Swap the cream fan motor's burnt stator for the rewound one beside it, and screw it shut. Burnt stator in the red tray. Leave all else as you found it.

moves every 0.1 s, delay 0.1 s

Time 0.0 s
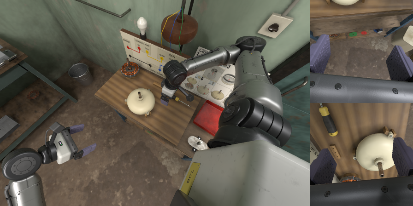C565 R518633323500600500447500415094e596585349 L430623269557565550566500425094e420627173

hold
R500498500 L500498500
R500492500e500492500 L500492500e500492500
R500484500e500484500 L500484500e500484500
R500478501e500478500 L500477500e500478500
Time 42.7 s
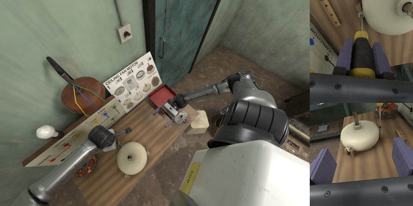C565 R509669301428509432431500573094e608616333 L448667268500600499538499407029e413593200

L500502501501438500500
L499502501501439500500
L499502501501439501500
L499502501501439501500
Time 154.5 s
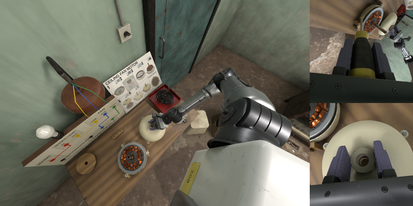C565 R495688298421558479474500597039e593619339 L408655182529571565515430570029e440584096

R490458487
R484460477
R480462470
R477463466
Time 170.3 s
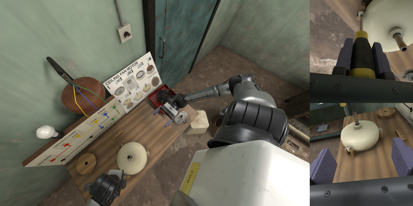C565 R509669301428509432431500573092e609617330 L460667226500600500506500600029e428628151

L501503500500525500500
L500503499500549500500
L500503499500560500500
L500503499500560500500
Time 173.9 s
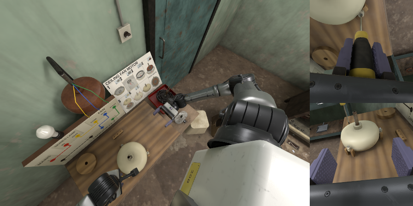C565 R509669301428509432431500573092e609617330 L460666225500600500536500407029e411603162

L500500500500441500500
L500500500500441500500
L501500500500441501500e508514493
L501500500500442501500
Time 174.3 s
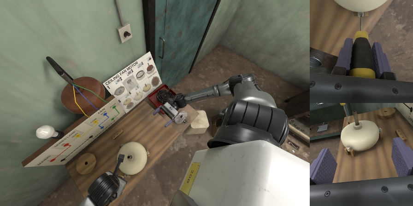C565 R509668301428509432431500573092e609617330 L460666225500600500595499467029e415611157

L500500500500442500500
L501501500500442500500e512518491
L501500500500441500500
L500500501500441500500
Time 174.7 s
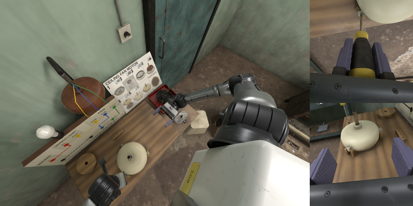C565 R509669301428509432431500573092e609617330 L460666225500600500587500550029e420618154

L500500501500440500500
L501500501500443501500
L501504501500462501500e511513497
L501508500500484500500
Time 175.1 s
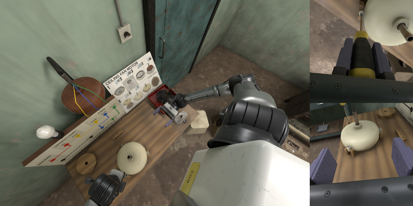C564 R508670301427509433432500574092e608619329 L458668226500600500521500598029e424629152

L499506500
hold
hold
L500503500500525500500
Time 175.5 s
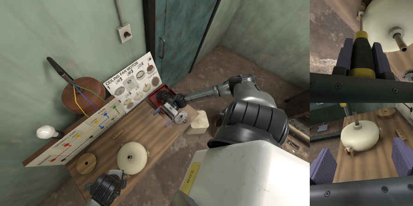C564 R508671301427509433432500574092e609619329 L458669226500600500507500600029e425630152

L500503499500549500500
L500503499500560500500
L500503499500560500500
L500503499500561500500e483478509
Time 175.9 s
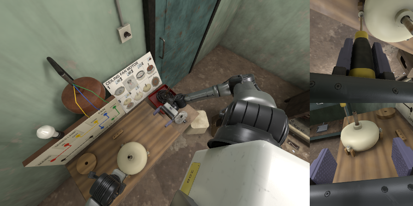C564 R508671301427509433432500574092e609619329 L458669226500600500558500582029e421625153

L500503499500561500500
L500503499500561500500
L500503500500561500500
L499503500500561500500e487478511
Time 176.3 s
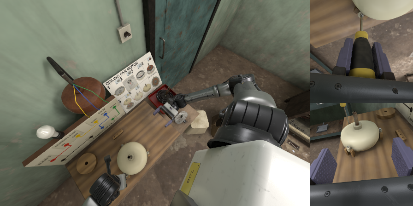C565 R509669301428509432431500573092e609618330 L460668225500600500599500510029e417614156

L499503500500561500500
L500503500500561500500
L500503500500561500500e489479514
L500503500500561500500
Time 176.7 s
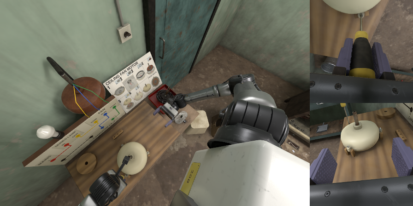C564 R508671301427509433432500574092e609619329 L458669226500600500571500429029e410607162

L500503500500561500500
L500503500501561500500e493477517
L500503501500561500500
L500503501500561500500
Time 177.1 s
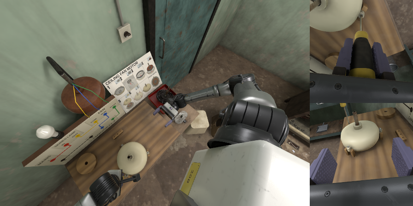C565 R509669301428509432431500573092e609617330 L460667226500600500493500400029e408596167

L501503501500561500500
L501503500501561500500e496475521
L501503500501561500500
L501503500500561500500
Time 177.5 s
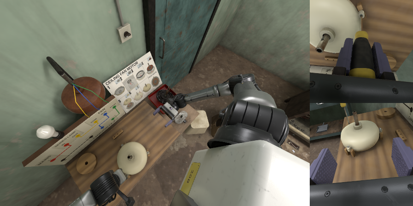C565 R509669301428509432431500573092e609617330 L460668226500600500419500441029e406586176

L501502500500557500500
L501498500500536500500
L501495500500511500500e499495500
L500494500500479500500
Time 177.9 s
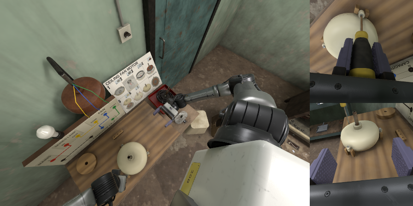C565 R509669301428509432431500573092e609618330 L460668226500600500401500510029e406577184

L499497499500455500500
L499500499500443500500
L499500499500441500500
L499500500500440500500e503523480
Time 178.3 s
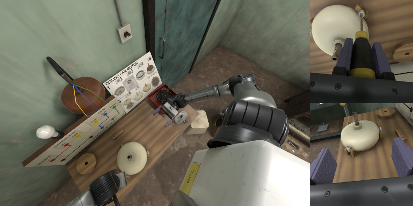C565 R509669301428509432431500573092e609617330 L460666226500600500405500469029e406584176

L500500500500440500500
L500500499500440500500
L500500499500441501500
L500500499500441501500
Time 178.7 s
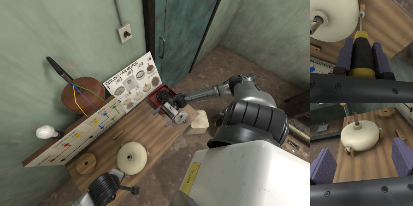C565 R509668301428509432431500573092e609617330 L460666226500600500473500404029e408593168

L500500500501440500500e508520486
L500501499501440500500
L500500499500440500500
L501500499500440500500
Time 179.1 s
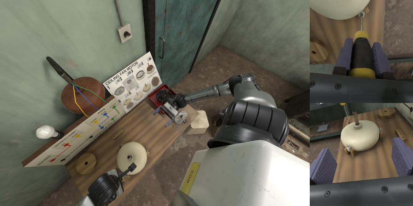C565 R509669301428509432431500573092e609617330 L460666225500600500556500417029e411603162

L501500500500440500500
L501500500500440500500e511519491
L501500500500440500500
L501500501500440500500
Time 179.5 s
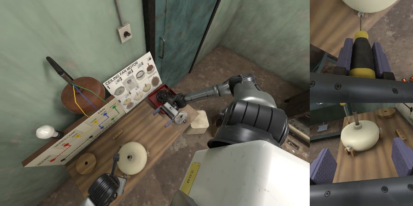C565 R509669301428509432431500573092e609617330 L460666225500600500599500489029e416612157

L501501500500440500500
L500500500500441500500e514519493
L500500501500441500500
L500500501500441500500
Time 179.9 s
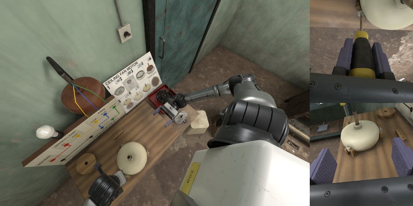C565 R509669301428509432431500573092e609617330 L460666225500600500579500561029e422620153

L501501501500444500500
L501504500500464500500
L500508500500486500500
hold
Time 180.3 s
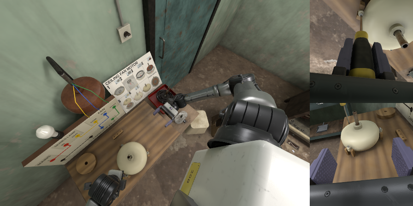C565 R509669301428509432431500573092e609617330 L460667225500600500508500600029e428628150

hold
hold
L501503500500525501500e491490504
L501503500500549501500
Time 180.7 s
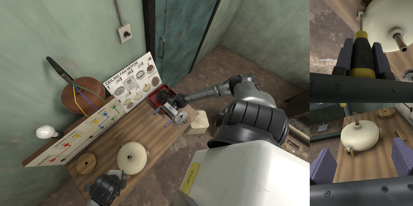C565 R509669301428509432431500573092e609617330 L460667225500600500506500600029e429629150

L500503500500559500500
L499503499500560500500
L500503499500561500500e483478508
L500503499500561500500
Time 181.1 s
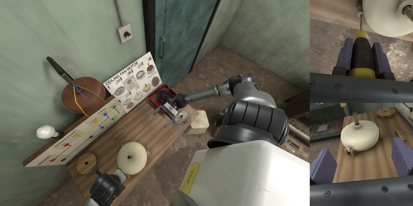C565 R509669301428509432431500573092e609618330 L460668225500600500573500568029e422621153

L499503500500561500500
L500503500500561500500
L500503500500561501500e487479512
L500503500501561500500
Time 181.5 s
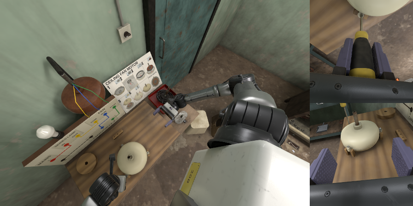C565 R509669301428509432431500573092e609617330 L460668225500600500599500488029e416612157

L499503500500561500500
L499503500500561500500e490478514
L500503501500561500500
L500503501500561500500
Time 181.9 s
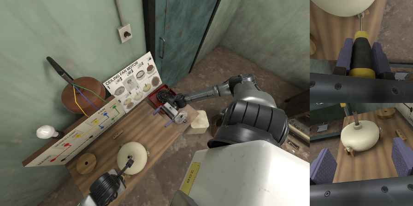C565 R509669301428509432431500573092e609617330 L460668225500600500555500416029e411603163

L500503500501561500500e492477517
L500503500501561500500
L500503501501560500500
L501503501500561500500
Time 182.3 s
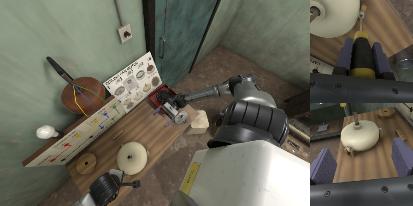C565 R509669301428509432431500573092e609617330 L460668226500600500472500404029e408593169

L501503501500561500500e496475523
L501503500501561500500
L501503500501561500500
L501502500500557500500
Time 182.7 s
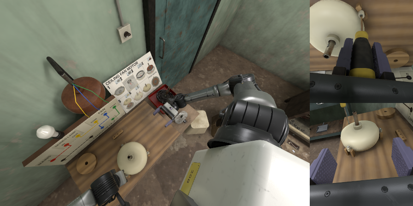C565 R509669301428509432431500573092e609617330 L460668226500600500408500460029e406583178

L501498500500537500500
L501495500500510500500e499496499
L500494500500479500500e499509487
L499497499500455500500e500519480
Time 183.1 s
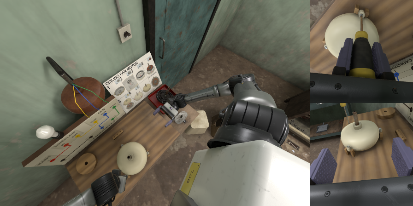C565 R509669301428509432431500573092e609617330 L460667226500600500401500510029e406577184

L499499499500443500500
L499501500500440500500
L499501500500440500500
R500500500 L499500499500440500500
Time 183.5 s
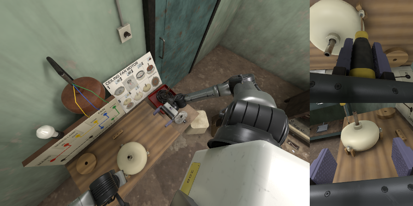C565 R509669301428509432431500573092e609617330 L460666226500600500420500440029e406586174

L500500499501441500500e505521482
L500500499500441500500
L500500500500440500500
L500500500500440500500
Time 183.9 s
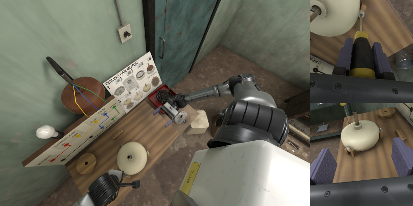C565 R509669301428509432431500573092e609617330 L460666226500600500493500400029e408596167

L501500499500440501500
L501500499500440501500e509520488
L501500499500441500500
L500500500500441500500
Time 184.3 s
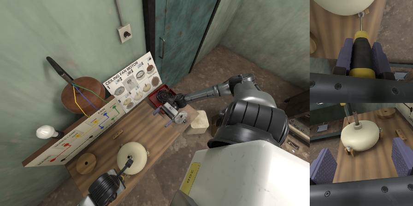C565 R509669301428509432431500573092e609617330 L460666225500600500572500431029e412605161

L501500500500440500500
L501500500500440500500e511519491
L501500500500440500500
L500500500500440500500
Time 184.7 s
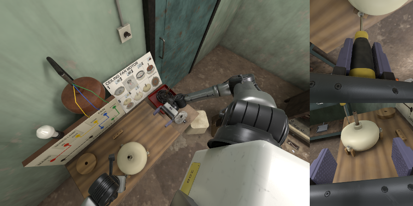C564 R508670301427509433432500574092e609619329 L458668226500600500600500509029e414615157

L501500500500441500500
L501500501500441501500
L500500501500440501500e516520495
L500501501500444500500
